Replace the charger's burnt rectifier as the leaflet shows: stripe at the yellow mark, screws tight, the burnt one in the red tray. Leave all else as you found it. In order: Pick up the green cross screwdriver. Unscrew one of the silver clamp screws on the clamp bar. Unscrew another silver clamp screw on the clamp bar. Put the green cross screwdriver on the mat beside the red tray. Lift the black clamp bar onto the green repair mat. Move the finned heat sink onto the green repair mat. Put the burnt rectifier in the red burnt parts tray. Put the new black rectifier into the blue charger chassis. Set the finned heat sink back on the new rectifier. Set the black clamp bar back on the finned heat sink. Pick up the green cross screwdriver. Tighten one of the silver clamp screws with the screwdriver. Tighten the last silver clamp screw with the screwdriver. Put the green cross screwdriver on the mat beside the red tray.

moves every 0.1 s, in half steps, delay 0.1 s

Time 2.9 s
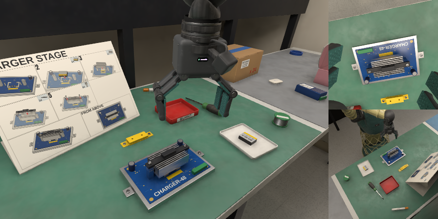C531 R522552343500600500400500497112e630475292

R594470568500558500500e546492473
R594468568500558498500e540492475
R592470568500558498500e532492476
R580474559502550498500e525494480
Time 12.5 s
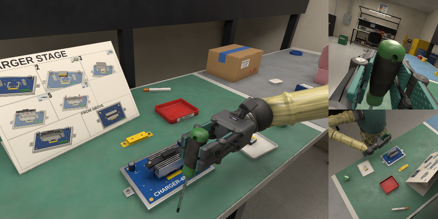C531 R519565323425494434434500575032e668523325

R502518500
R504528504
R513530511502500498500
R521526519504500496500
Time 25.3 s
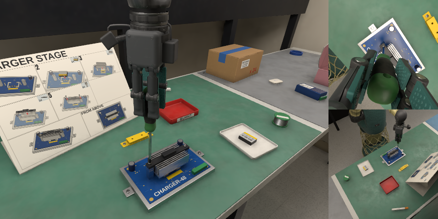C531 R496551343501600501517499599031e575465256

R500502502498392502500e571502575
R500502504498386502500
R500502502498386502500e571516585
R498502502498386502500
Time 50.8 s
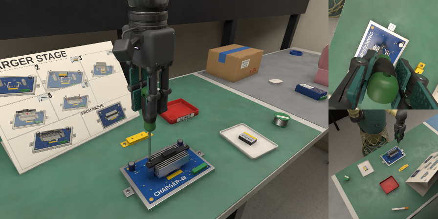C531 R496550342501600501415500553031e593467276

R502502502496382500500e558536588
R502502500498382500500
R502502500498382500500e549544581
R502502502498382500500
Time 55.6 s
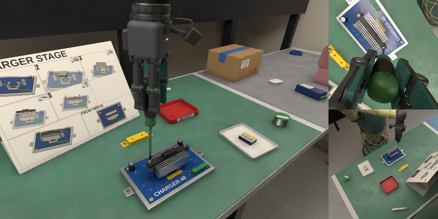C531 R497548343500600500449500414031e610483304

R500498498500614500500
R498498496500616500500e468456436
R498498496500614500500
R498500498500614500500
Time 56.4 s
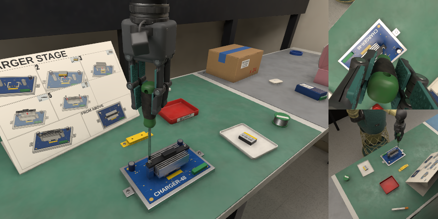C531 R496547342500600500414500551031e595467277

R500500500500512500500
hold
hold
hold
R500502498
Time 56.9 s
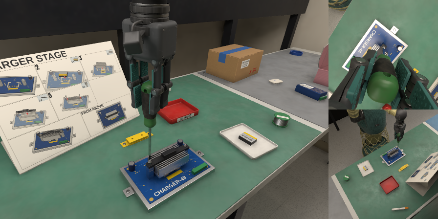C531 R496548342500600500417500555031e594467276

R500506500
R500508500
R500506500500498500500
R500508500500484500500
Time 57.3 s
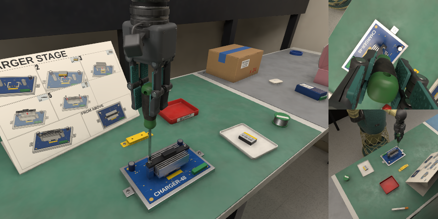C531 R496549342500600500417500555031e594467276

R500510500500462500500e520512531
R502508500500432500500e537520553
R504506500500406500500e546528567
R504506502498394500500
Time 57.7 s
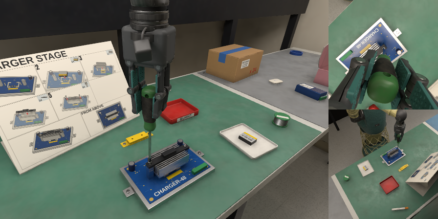C531 R496550342500600501404500529031e598469282

R502506504498392500500
R502506504498392500500e537544573
R502504502498390500500
R502504502498390500500e530550568
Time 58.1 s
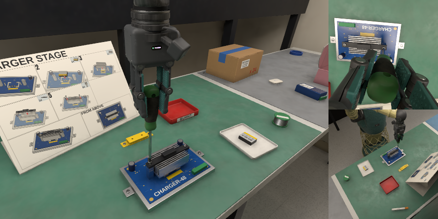C531 R497550343500600501413500451031e607477296

R500506502500390500500
R500504502500392500500e518550561
R498504504498392498500
R498506504498390500500e510550555
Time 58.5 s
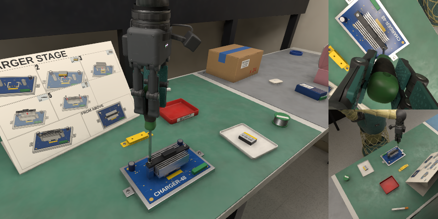C531 R497550343500600501477501403031e612487309

R498506502500390500500
R498504500500392500500e507550547
R498504500500392500500
R498504500498390500500e503550542
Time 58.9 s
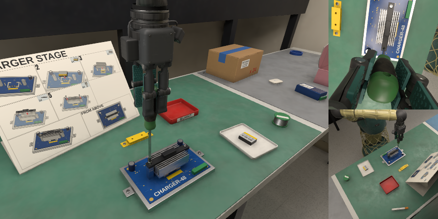C531 R496550343500600501556501417031e614497319

R498504500500392500500
R496506498500392500500e498546536
R496506498500390500500
R498506498498390500500e496546532
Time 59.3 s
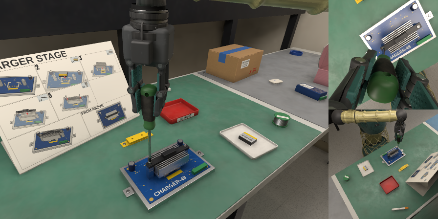C531 R495550343500600501600500496031e614508328

R498506498498392500500
R498506498500394500500e494544530
R498506496500398500500
R500506498500424500500
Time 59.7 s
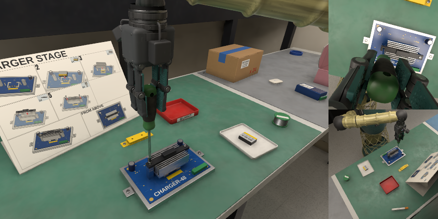C531 R495550343500600501578500562031e613515333

R500506498498454500500e495522512
R498506498498478498500
hold
hold
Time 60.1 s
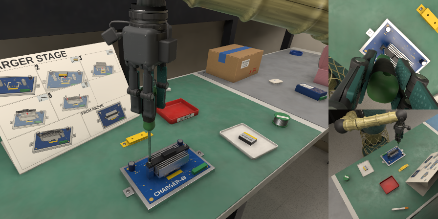C531 R495550343500600500547500588031e612519335

hold
R500502500
R500496500498502500500
R502486500500510500500
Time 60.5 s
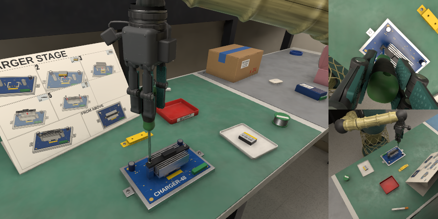C531 R495550343500600500547500588031e612519335

R504478502500522500500
R511482509500554498500e509478489
R519492515500584498500e519474485
R525496520500600500500e527470482
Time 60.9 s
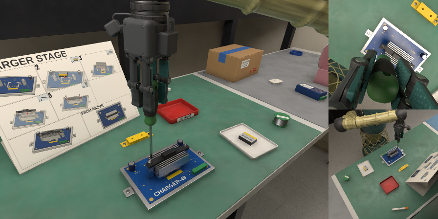C531 R497547344500600500571500570031e614514333

R529498520500606500500e530468478
R529498520500608500500e530466476
R529498520500608500500e528466474
R527498520500608500500e526466474
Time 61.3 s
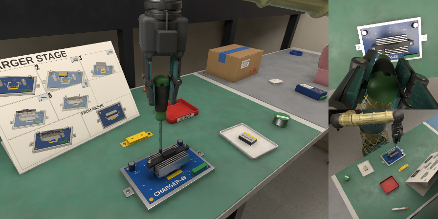C531 R503547349500600500600500497031e621507328

R529498518500608500500e524466472
R529498518500608500500e522464469
R529498518500608500500e520464469
R529498518500608500500e516464467
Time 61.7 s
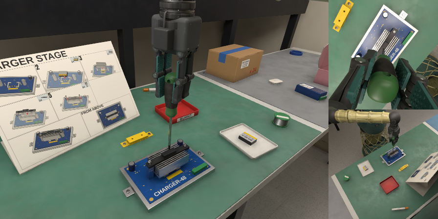C531 R509547353500600500573500432031e625502323

R527498516500608500500e514462465
R527498514500608500500e510462463
R527498514500608500500e508462462
R525498514500606500500e505462462
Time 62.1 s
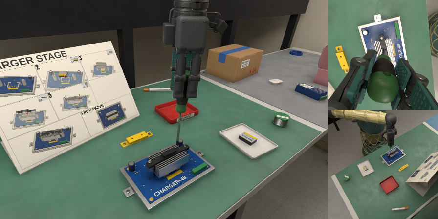C531 R515547356500600500500500400031e628494315

R523498514500600500500e501464462
R517498509500574500500
R510498505500544500500
R504498502500520500500
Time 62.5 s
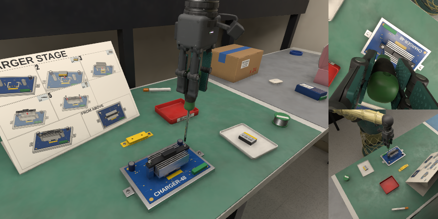C531 R520547359500600500435500424031e629487308

hold
R500500500
R500500500500500500500
hold
R498512500
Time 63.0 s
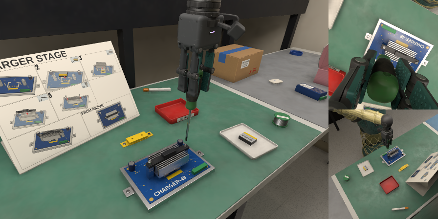C531 R521547360500600500428500431031e629485306

R498522500
R498518500
R500510500500498500500
R500508498500484500500
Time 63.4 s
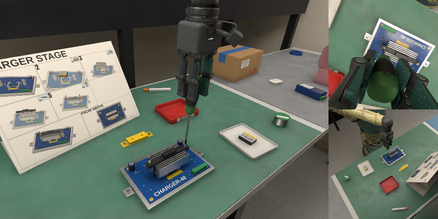C531 R520550360500600500428500431031e629486307

R500510500500464500500e509520523
R500508502500434498500e514532533
R500508504500408500500e515542541
R500508504500396500500e515546543
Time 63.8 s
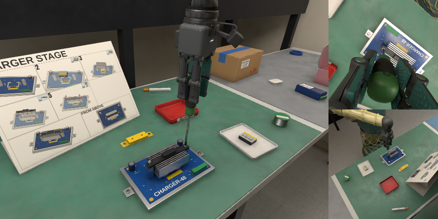C531 R520551360500600500450500413031e630490311

R498508504500394500500e513548543
R498508504500392500500e509546541
R496508504500392500500e507546539
R496508502500392500500e506544536
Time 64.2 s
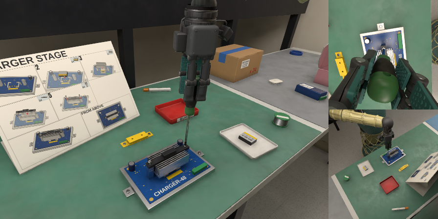C531 R520551360500600500537500407031e633501322

R496508502500392500500e506544532
R498508500500392500500e506544530
R498506500500392500500e504542528
R496506498500392500500
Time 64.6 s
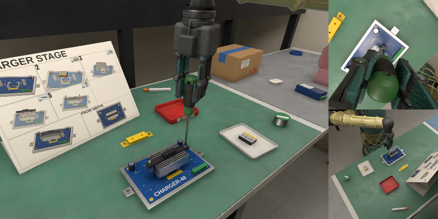C531 R519551361500600500588500453031e634508326

R496506498500392500500e500538528
R498506498500394500500
R500506498498392500500e500540526
R500506498498394500500
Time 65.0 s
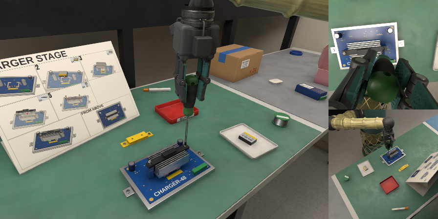C531 R519551360500600501591500542031e633517333

R500506498498400500500e497536520
R500506498500426498500
R500506498500454498500
R500506500500478498500
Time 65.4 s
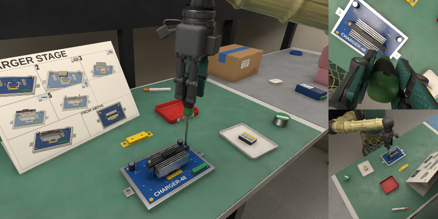C531 R519551360500600501548500588031e633522336

hold
hold
R500504500
R500500500
R500494500498508498500
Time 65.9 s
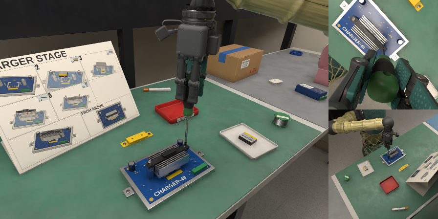C531 R519551359499600500543500590031e633522336

R500488500498522500500e496494498
R500486500500554500500e499484492
R500492500500586498500e499472484
R500496502500600498500e501466480
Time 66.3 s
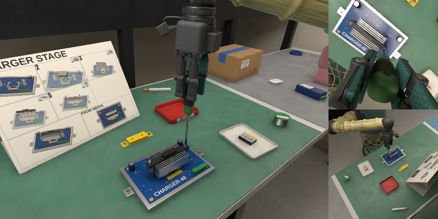C531 R519549360500600500561501579031e633520335

R500498504500604500500
R502498502500606500500e506466476
R504498500500608500500
R504498500500608500500e506466476
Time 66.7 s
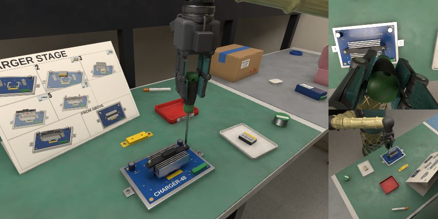C531 R519549360500600500600500503031e633511329

R504498500500606500500
R504500500500606500500e502464472
R502498498500608500500
R502498496500606500500e496462470
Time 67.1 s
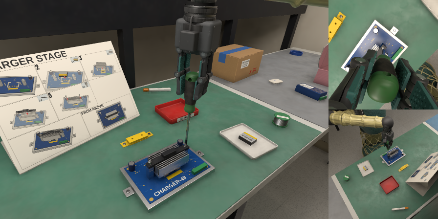C531 R520549361500600500571500429031e634503322

R502498496500606500500
R502498498500608500500e494460466
R502498496500610500500
R500498494500612500500e487456457
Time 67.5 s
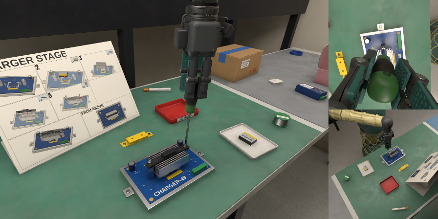C531 R521549360500600500507500400031e633496317

R498498494500612500500
R498498496500612500500e479454455
R498498496500614500500
R498498496500612500500e469454448
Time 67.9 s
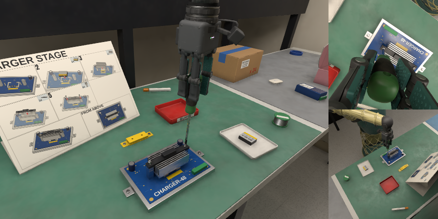C531 R521549359500600500422500437031e627483304

R496498496500612500500
R496498496500612500500e460458445
R496498498500612500500
R496498500500612500500
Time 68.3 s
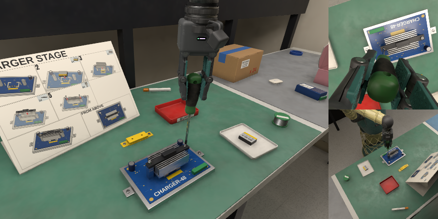C531 R520549359500600500400500507031e621476295

R494498500500612500500e446466440
R494498500500612500500
R496500502500610500500
R496500500500610500500e432476437
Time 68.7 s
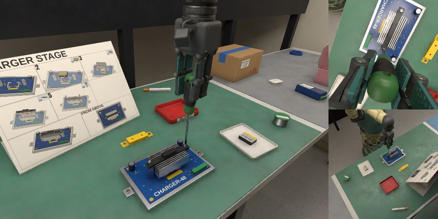C531 R519549359500600500448500586031e605467279

R496498502500612500500
R498500504500612500500e426488441
R500500504500610498500
R500500502502592498500e433498453
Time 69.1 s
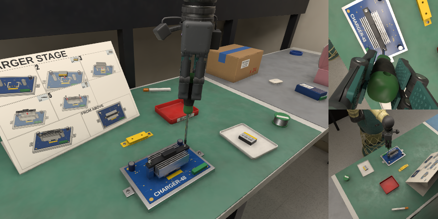C531 R519549359500600500530501595031e589464266

R498498500502562500500
R500498500500532500500
R502500502500512500500
hold
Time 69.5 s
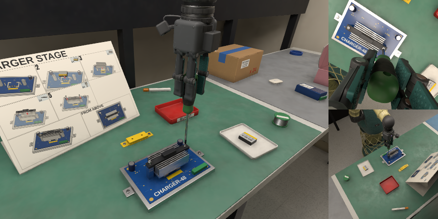C531 R519549360500600500566500575031e583464261

R500500498500500500500
hold
hold
R500502500
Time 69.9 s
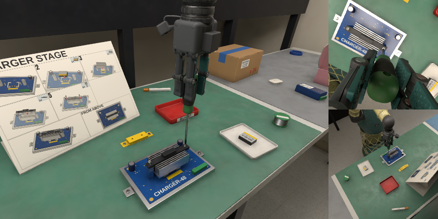C531 R519549360500600500566500575031e583464261

hold
R500504498
R500508498500488500500
R500510498500468500500
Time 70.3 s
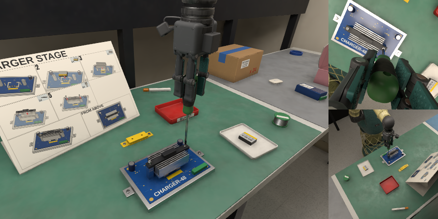C531 R519550360500600500566500575031e583464261

R500508498500440500500
R500506496498408500500e567502553
R502506496498390500500
R504506498498384500500e587516572
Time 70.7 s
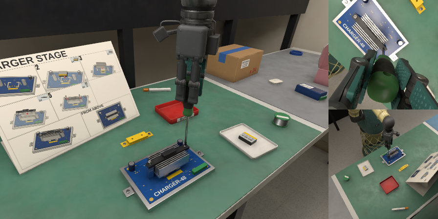C531 R518551359501600501527499596031e591464267

R504506498498382500500
R504506498496382500500e579530575
R502506498496382500500
R504506498496382500500e569540575
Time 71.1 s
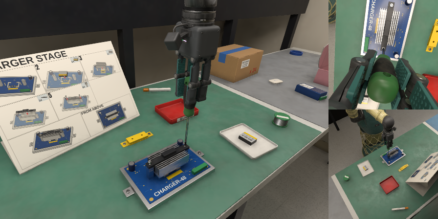C531 R519551359501600501433499575031e612470285

R504504498496382502500
R506504500496382500500e559548572
R504504500498382500500
R504504502498382500500e544552565
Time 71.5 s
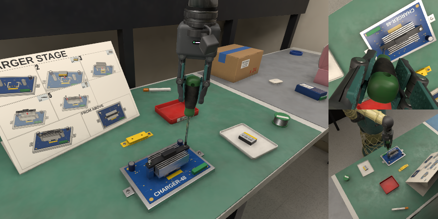C531 R520551359500600501400500495031e624479299

R504504502498384500500
R504504504498386498500e530554560
R502504504498388498500
R502504504498388498500
